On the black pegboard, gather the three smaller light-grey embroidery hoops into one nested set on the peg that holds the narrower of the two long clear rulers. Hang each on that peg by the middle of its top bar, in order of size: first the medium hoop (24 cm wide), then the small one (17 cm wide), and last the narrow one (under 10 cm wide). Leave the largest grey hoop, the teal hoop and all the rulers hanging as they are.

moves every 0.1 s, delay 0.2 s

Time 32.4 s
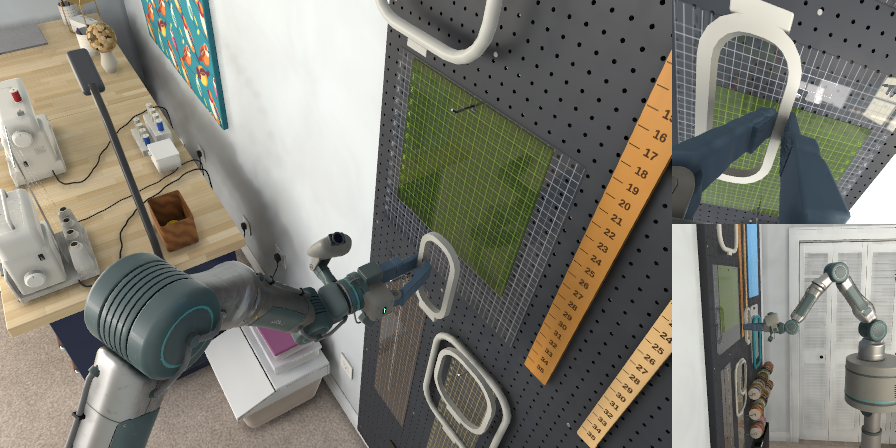C543 R545687419586500551449500586011e452613335

R508557485500499500500
R507557485
R508557485
R507557485
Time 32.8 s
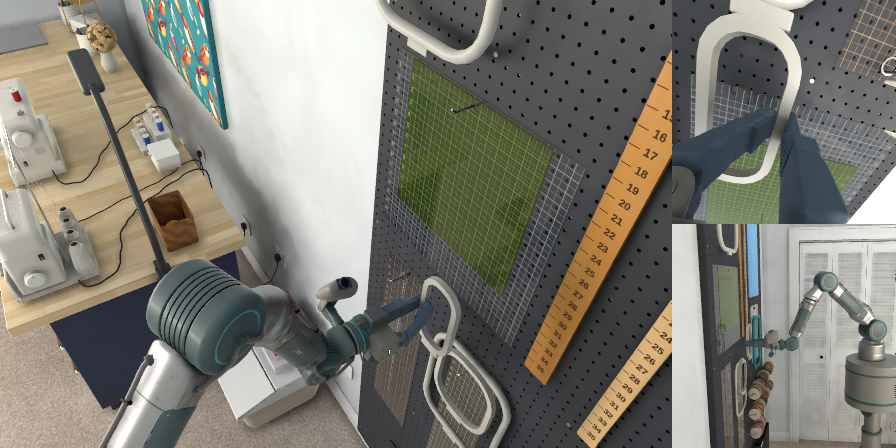C543 R549710413586500551449500586011e462625344

R507557485
R507557485500499500500
R507556485
R507555485
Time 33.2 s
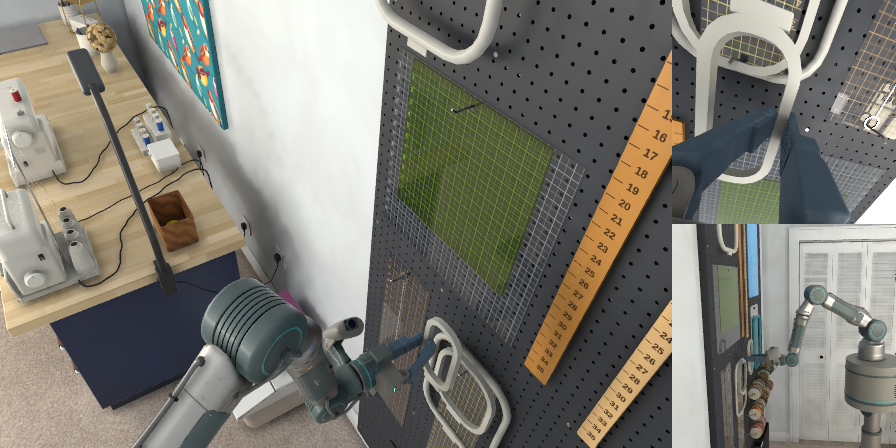C543 R552734408586500552448500586011e474641350

R506551486
R504540489
R502526492
R500512495
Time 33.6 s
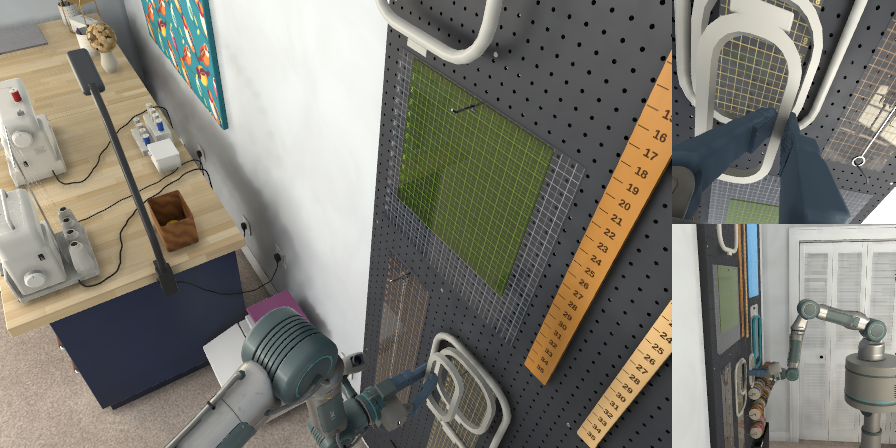C543 R556756402585500552448500585011e484661354

hold
hold
hold
hold
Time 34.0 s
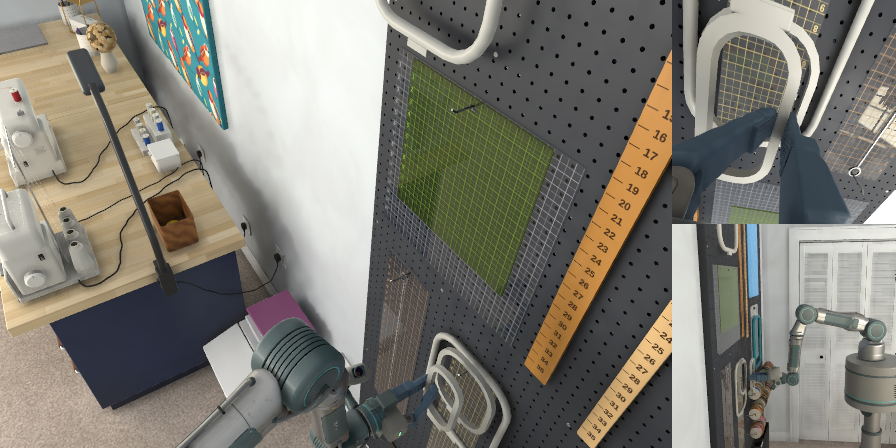C543 R556762401585500552448500585011e486668354

hold
R500498500
hold
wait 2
R505498503
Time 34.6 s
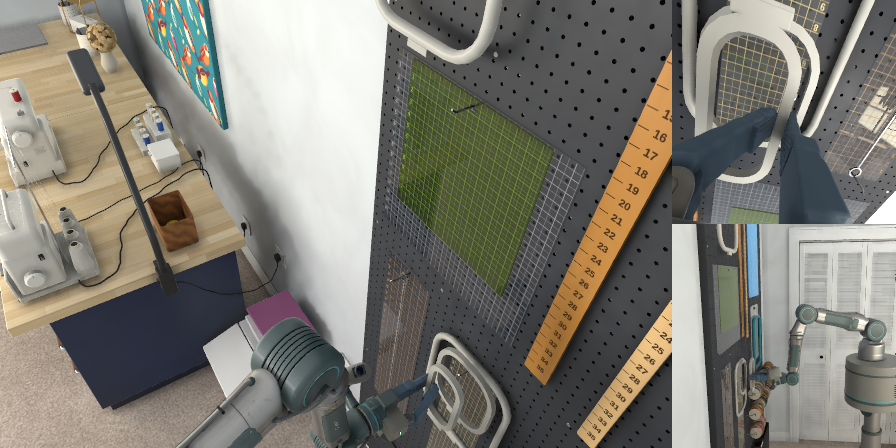C543 R556761401585500552448500585011e486668354

R513498507
R519499511
R519501511
R514504508
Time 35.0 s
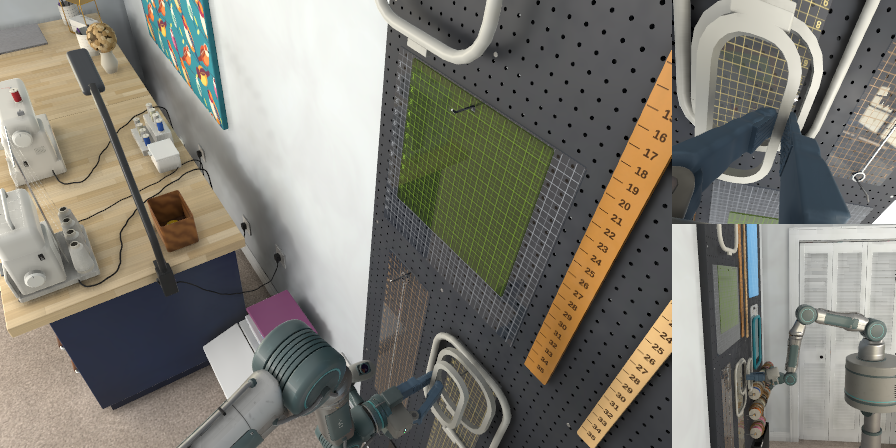C543 R560762403585500552448500585011e487669353

R508507504
R504507502
R502505501
R500503500
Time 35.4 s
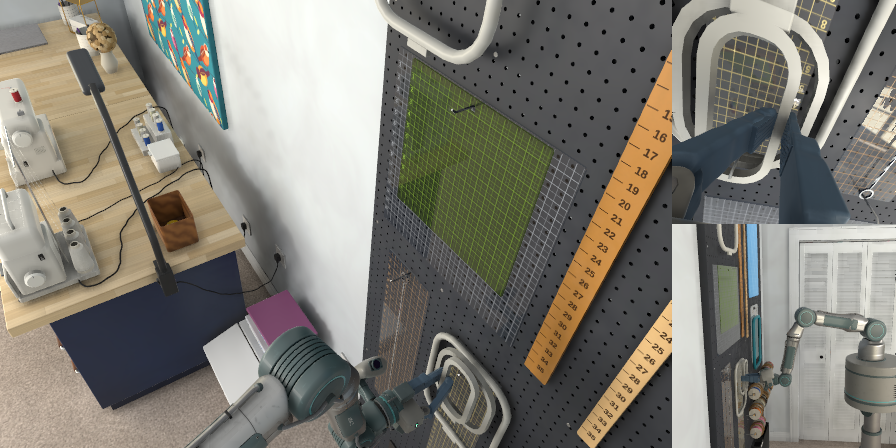C543 R566764406585500552448500585011e488672353

hold
hold
hold
R499498499500500500511
hold
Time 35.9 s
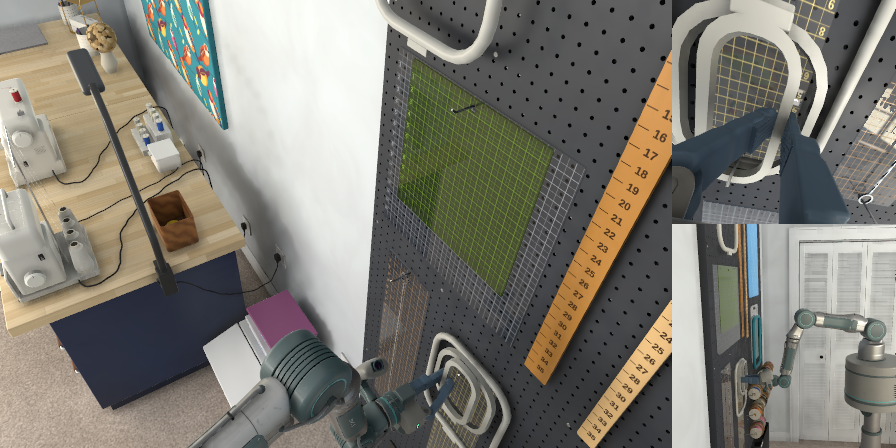C543 R566766407585500552448500585011e489675353

hold
hold
R494498498
R488498494
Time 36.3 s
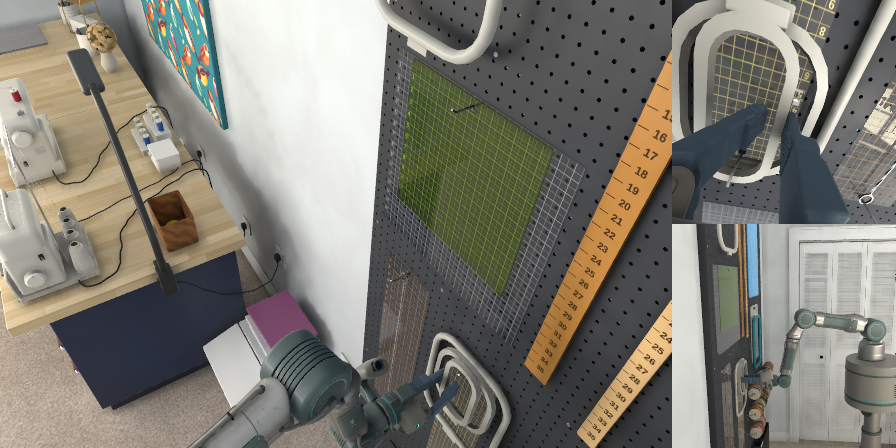C543 R566766407585500552448500585022e489675353

R479498489499501502503
R472499484497502504500
R464499481495501507530
R459498479494501510500
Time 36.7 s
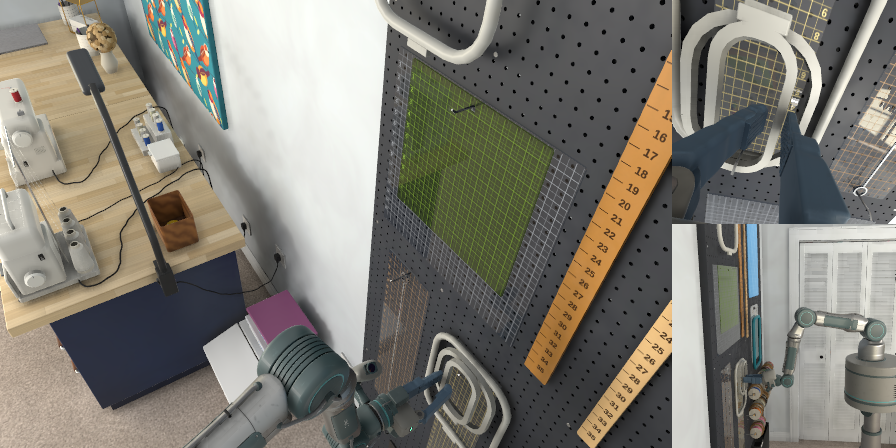C543 R561766404586502551449500586024e488673354

R458497479494501511540
R460496481494500511500
R466497484494500509524
R475497489496500507500
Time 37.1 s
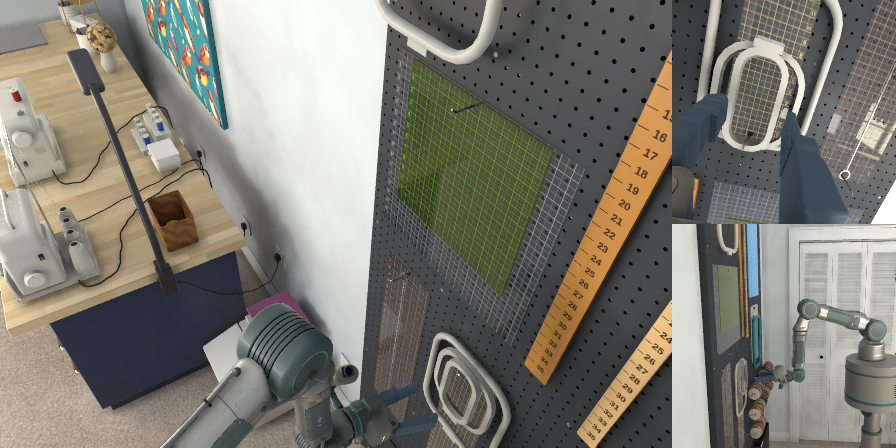C543 R546765396585517550450500586077e482661355

R484498493497500504500
hold
hold
hold
